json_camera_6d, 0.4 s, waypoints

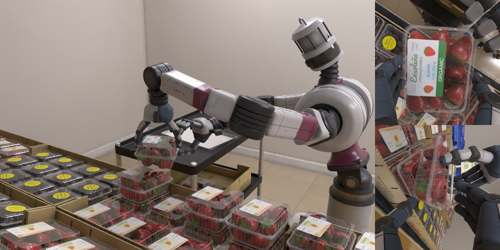R -29 56 1218, -75 34 -57, -14 -92 -37, 66, tips 0 -46 145, 23 38 146, 0 38 146, -23 38 146. L -97 55 1138, -5 87 49, 99 9 -7, 114, tips 0 67 146, 23 -65 147, 0 -65 147, -23 -65 147. Camera 1436, -1 -95 -30
{"right": {"position": [-0.029, 0.056, 1.218], "rotation": [0.648, 0.193, -0.737, -0.142, -0.920, -0.366], "gripper": 0.066, "thumb": [0.000, -0.046, 0.145], "index": [0.023, 0.038, 0.146], "middle": [0.000, 0.038, 0.146], "ring": [-0.023, 0.038, 0.146]}, "left": {"position": [-0.097, 0.055, 1.138], "rotation": [0.106, -0.482, 0.870, 0.993, 0.091, -0.070], "gripper": 0.114, "thumb": [0.000, 0.067, 0.146], "index": [0.023, -0.065, 0.147], "middle": [0.000, -0.065, 0.147], "ring": [-0.023, -0.065, 0.147]}}

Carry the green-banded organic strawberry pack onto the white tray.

{"right": {"position": [-0.028, 0.056, 1.218], "rotation": [0.648, 0.193, -0.737, -0.142, -0.920, -0.365], "gripper": 0.052, "thumb": [0.000, -0.039, 0.145], "index": [0.023, 0.030, 0.146], "middle": [0.000, 0.030, 0.146], "ring": [-0.023, 0.030, 0.146]}, "left": {"position": [-0.096, 0.054, 1.138], "rotation": [0.107, -0.482, 0.869, 0.993, 0.091, -0.072], "gripper": 0.099, "thumb": [0.000, 0.040, 0.149], "index": [0.023, -0.050, 0.150], "middle": [0.000, -0.051, 0.150], "ring": [-0.023, -0.051, 0.150]}}
